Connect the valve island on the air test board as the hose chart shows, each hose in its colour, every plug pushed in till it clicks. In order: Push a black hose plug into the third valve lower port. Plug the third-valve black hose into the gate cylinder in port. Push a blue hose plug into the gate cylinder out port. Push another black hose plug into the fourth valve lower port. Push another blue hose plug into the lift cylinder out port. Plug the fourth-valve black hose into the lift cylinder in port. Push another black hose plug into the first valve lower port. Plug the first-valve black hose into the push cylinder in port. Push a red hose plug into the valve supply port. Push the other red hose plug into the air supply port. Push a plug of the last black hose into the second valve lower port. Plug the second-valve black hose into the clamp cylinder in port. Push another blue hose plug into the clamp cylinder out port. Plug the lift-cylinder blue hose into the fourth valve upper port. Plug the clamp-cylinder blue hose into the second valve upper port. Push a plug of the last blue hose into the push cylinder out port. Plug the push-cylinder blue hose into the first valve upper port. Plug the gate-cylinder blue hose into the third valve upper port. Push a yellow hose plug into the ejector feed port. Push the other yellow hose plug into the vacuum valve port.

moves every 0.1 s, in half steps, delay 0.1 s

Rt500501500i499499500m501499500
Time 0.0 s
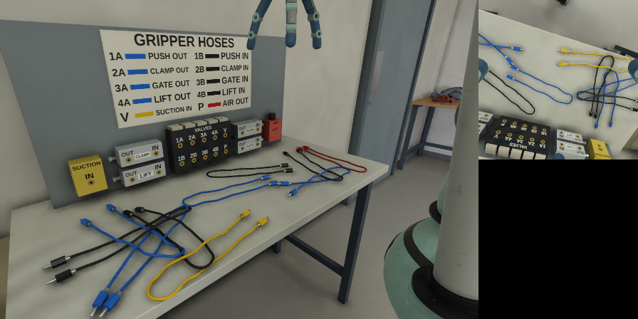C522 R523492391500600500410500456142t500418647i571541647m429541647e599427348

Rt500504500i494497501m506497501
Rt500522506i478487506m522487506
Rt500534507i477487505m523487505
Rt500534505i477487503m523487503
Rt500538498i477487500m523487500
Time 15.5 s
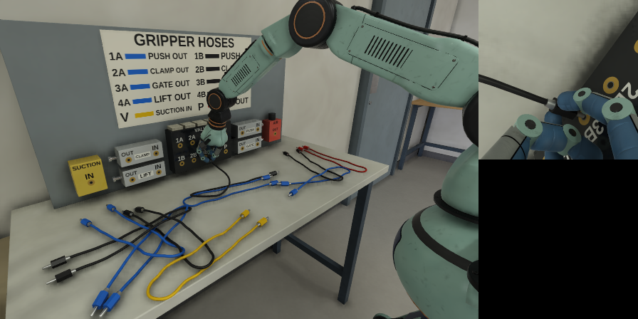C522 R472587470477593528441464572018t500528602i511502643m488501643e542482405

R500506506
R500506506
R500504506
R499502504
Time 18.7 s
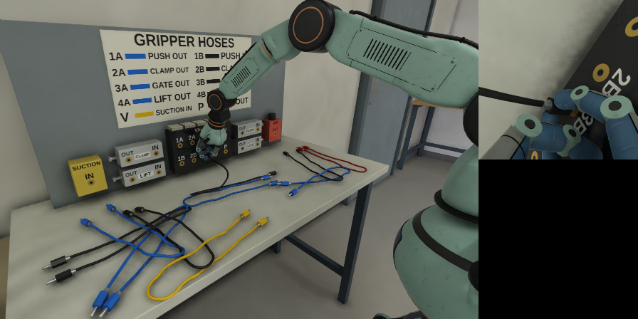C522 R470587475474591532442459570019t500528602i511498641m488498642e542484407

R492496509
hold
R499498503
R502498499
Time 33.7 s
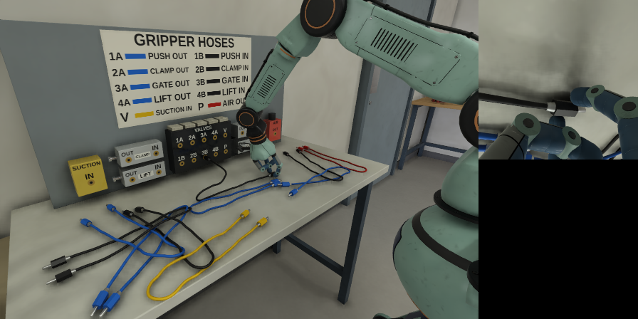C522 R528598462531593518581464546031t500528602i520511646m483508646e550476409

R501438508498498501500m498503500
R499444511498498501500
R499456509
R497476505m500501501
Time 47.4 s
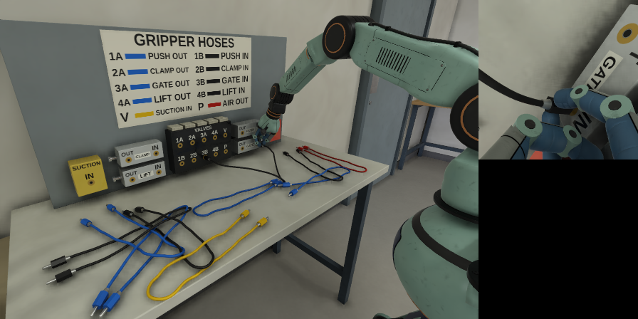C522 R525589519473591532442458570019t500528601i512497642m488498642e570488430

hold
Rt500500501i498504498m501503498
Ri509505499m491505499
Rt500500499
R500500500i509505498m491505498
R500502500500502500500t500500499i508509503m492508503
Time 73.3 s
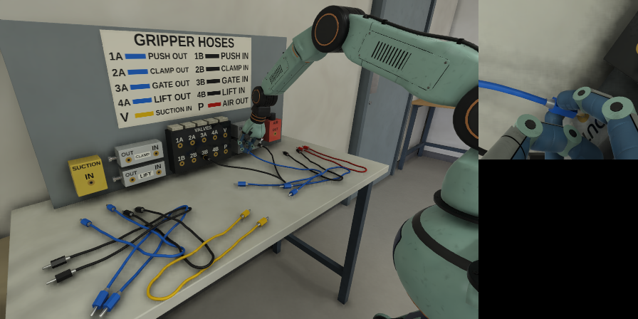C522 R509590503477593529442463572018t500528602i512501642m489501643e560484423

R500492500506500504500
hold
hold
hold
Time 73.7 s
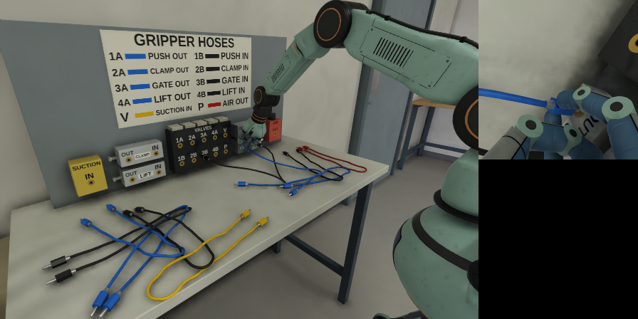C522 R509589503474591532443458571019t500528602i512500642m488500643e561481422

hold
hold
hold
hold
hold
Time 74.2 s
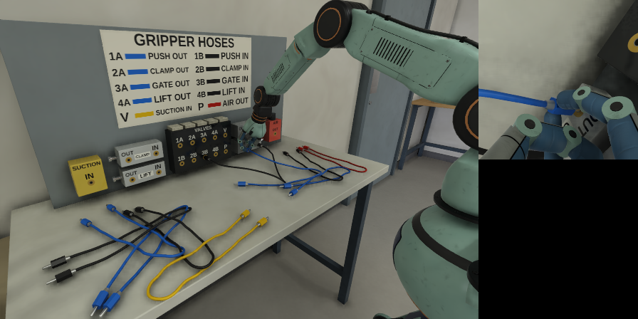C522 R509589503474591532443458571019t500528602i512500642m488500643e561481422

R499500503500498500500
hold
R496498508
R491496511
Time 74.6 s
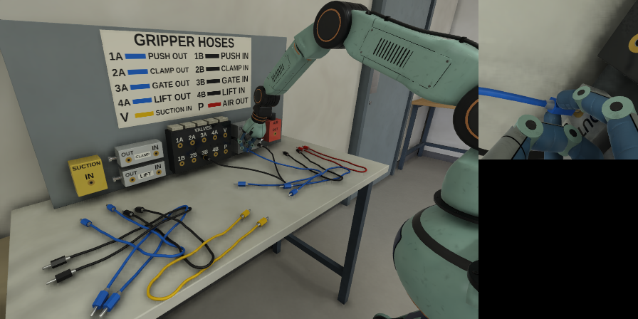C522 R509589503474591532442459570019t500528602i512500642m488500642e561482422

R489496512
R487498513
R488498514
R488498514
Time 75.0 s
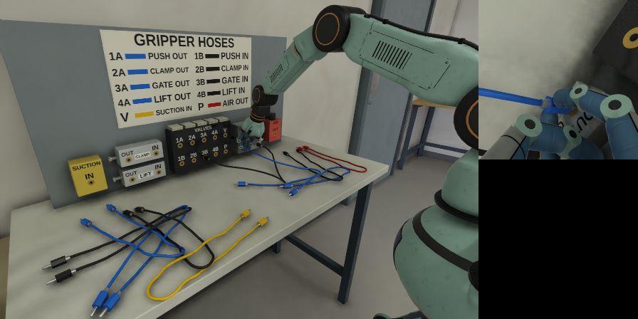C522 R507588505474591532442459570020t500529602i512497641m488496641e561484423

R491496511
hold
R497498503
R500498500
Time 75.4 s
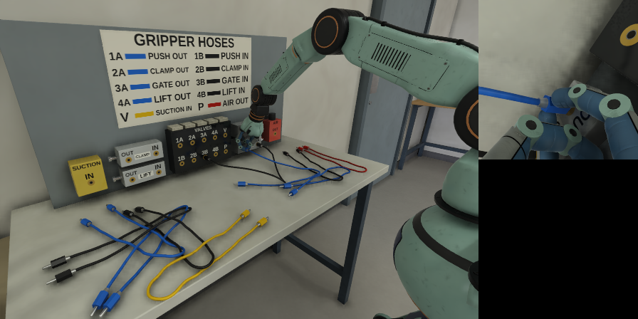C522 R507588506474591531442459570020t500528602i512495640m488494641e560485423

R500498500
hold
hold
Rt500500501i498504499m502504499
Ri509505499m491505499
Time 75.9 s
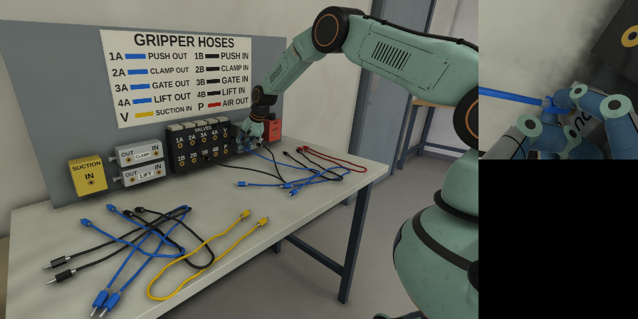C522 R507589505474591532442459570020t500529602i512496641m488496641e560484423

hold
Ri509505498m491506498
Ri509508503m491508503
Rt500499495i505506503m495506503
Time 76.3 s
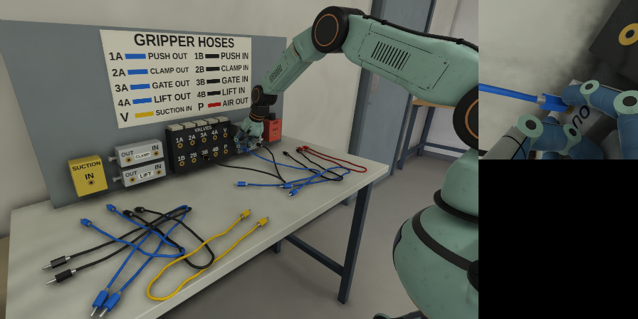C522 R506588506473591532442458570030t500528603i521502639m480502639e560484423

Rt500499497i501505504m498504504
Rt500500499i497503503m502504503
Ri496503503m504504503
Rt500500501m506505503
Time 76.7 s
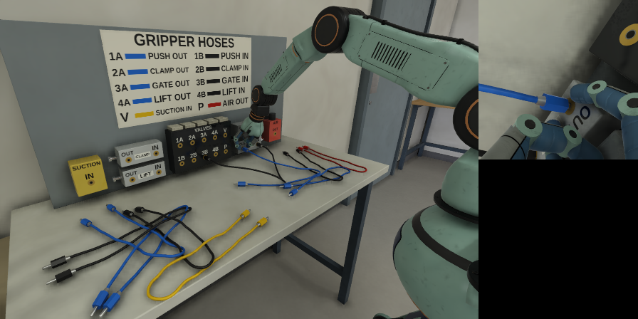C522 R507588506473591532442458570035t500528600i523509644m477508644e560484423

Rt500500502m509506503
Rm508508503
R500500500m506509501
R504500494m502509500
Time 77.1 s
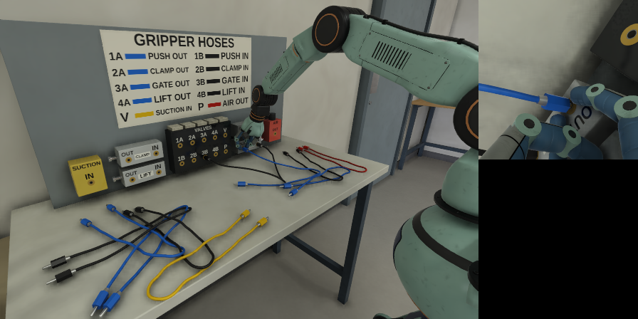C522 R507588505473591532443458570031t500528602i521510646m483510648e561484423

R508502487503498501500m497507497
R513504483m490503498
R517506482503500501500m492496498
R515504482503500503500i499501501m497495500
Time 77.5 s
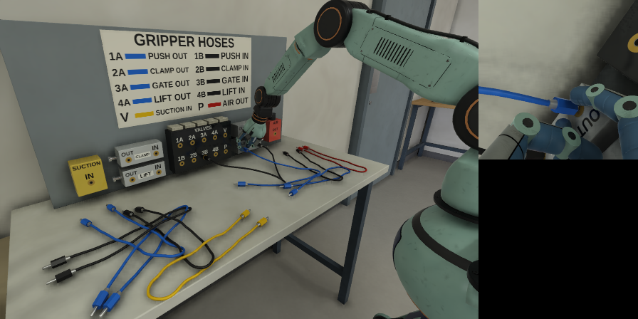C522 R509589503473590533443457569035t500528602i521510646m480516646e561481422

R513504483m501496501
R507502489m503498501
R503502497m502499501
R500502500500500500500
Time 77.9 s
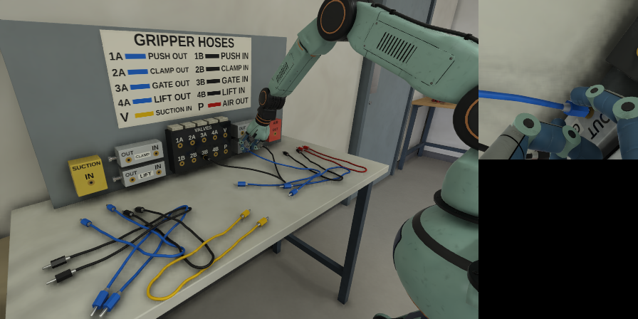C522 R511589500471589535443455569034t500528602i520511647m479512646e563478420

hold
Ri492496500m508495500
Ri490494500m510494500
Ri489494499m511494499
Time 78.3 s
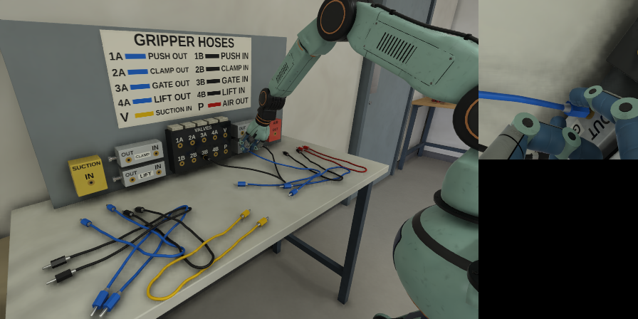C522 R511590500471589535443455569029t500528602i517510647m483510647e563478421

Ri491495498m510495498
hold
Ri492496498m509495497
Ri489495496m512494495
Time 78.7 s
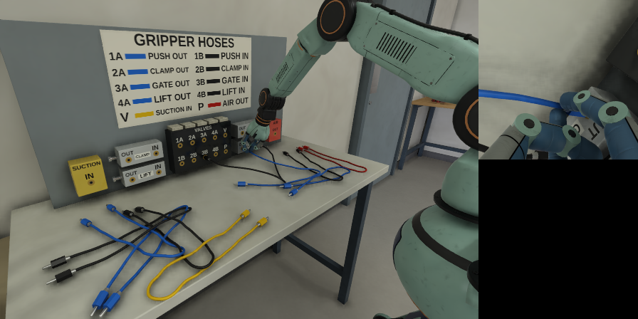C522 R511589500471589535443455569017t500528602i510505647m490505647e563478421

Rt500500499i485493494m515492493
Ri483493492m518492491
Ri480494489m520493488
Ri480496488m521495487
hold
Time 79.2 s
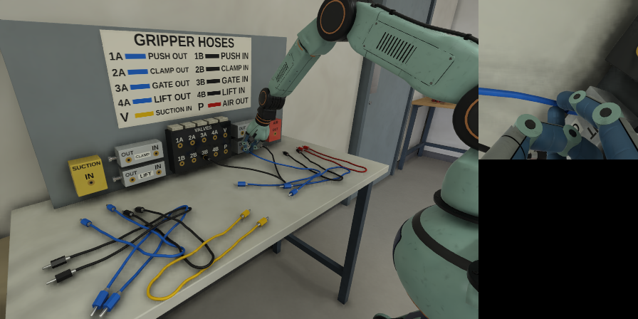C522 R511589500471589535443455569014t500528601i508502648m492503648e563478421

hold
R498500501
R495498504
R492496509
R489494512
R487494513
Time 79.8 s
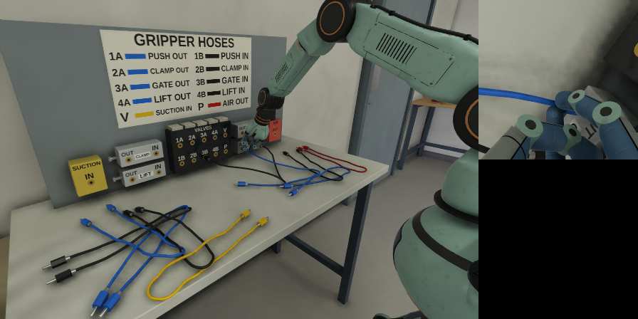C522 R510589501471589535443455569014t500528601i508500647m492500646e562479421

R486494515i495508498m506508498
R487494517i492514498m508514498
R487496519i492515498
R487500519t500500501
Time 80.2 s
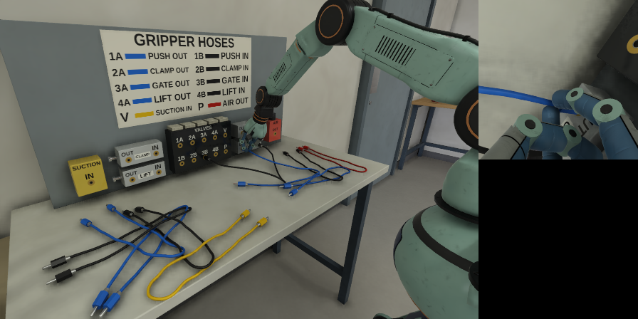C522 R509588502472590534443456569016t500528601i509497644m491496644e562480421

R487500517i491515501m508515501
R485500513i490514502m509515502
R485496511
R485494513
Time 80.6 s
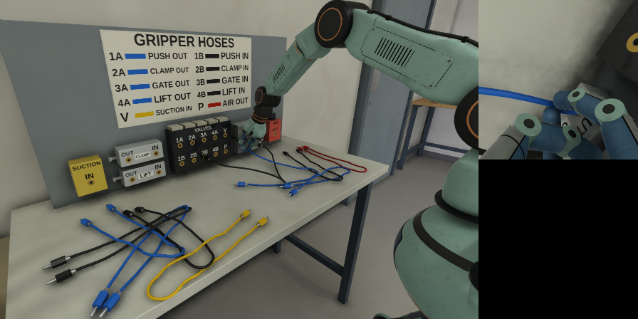C522 R508588503472590534443456569015t500528602i509498645m491498645e561481422

R488494514t500500499i495510500m508510500
R488494514i493515499m510514499
Rm511514498
Ri494516499m510514498
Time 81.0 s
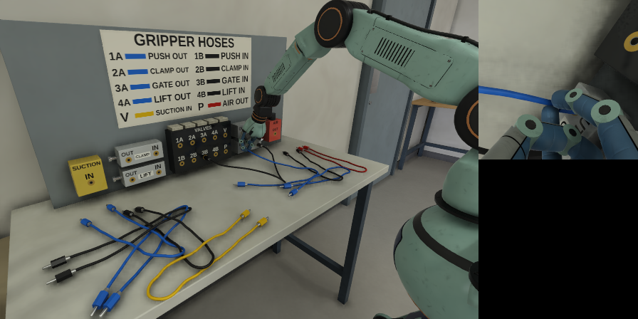C522 R508588503472590533443457569016t500528602i508496645m490496645e561481422

hold
R489494510t500500501i494516501
R499496503
R506500494
R509502489
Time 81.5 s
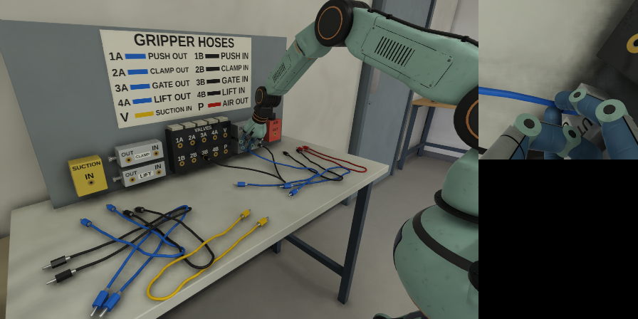C522 R509588502472590534443456569015t500528602i509501645m491501645e561481422

R510504486
R508502491t500500499i494495498m506496498
Ri491487495m510489495
Ri491482494m510484494
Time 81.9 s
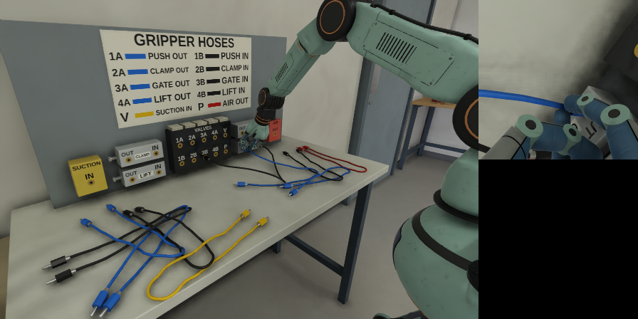C522 R511589500471589535443455569019t500528602i508509647m491508647e562478421

Ri489482491m512484492
Ri487483489m514485489
Rt500500501i493494494m514489488
Ri508507500m494506499
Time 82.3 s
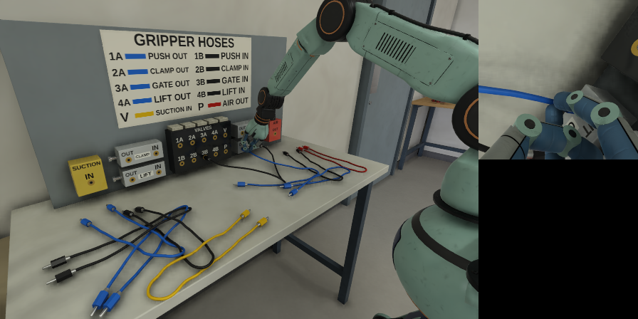C522 R510589501471589535443454569012t500528601i507499647m494498646e562478421

Ri508508500m493509500
Ri508508500m491509501
Ri508507500m489509502
Rt500500499
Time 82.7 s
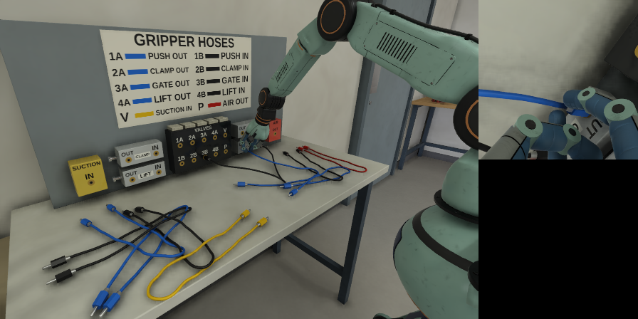C522 R511589500471589535443455569023t500528602i515508646m488506645e562478420

Ri504503500m494504501
Rt500500499
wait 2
Rt500500501
hold
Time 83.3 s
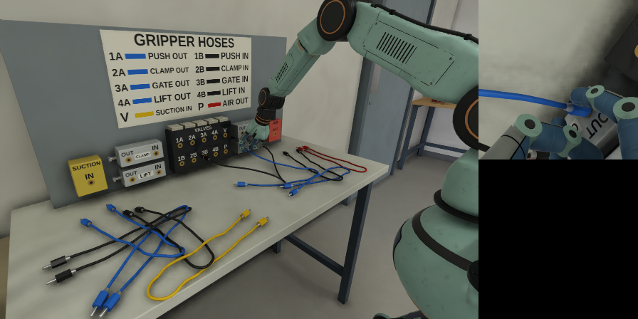C522 R511589500471589535443455569033t500528602i520511646m480512646e562478420

hold
R494484475497498499500
R488466445
R476458421495496497500
R464462409491492497500
